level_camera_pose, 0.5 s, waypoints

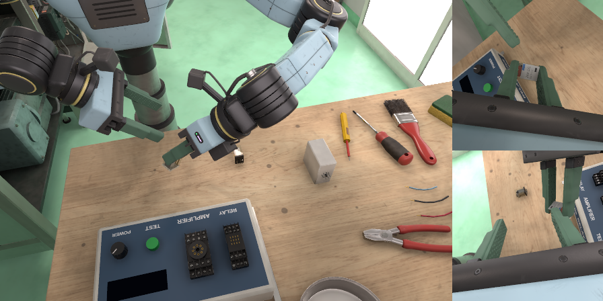R -146 378 393, 67 72 17, 17 8 -98, 66. L -110 427 349, -76 65 4, 44 47 76, 26. Camera 1487, -3 77 64, 100 4 0
R464594348567572517517508402066 L472607337424565504544547576026

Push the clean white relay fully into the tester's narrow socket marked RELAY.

R481586352559580488485496401075 L489606316440579492511518598000
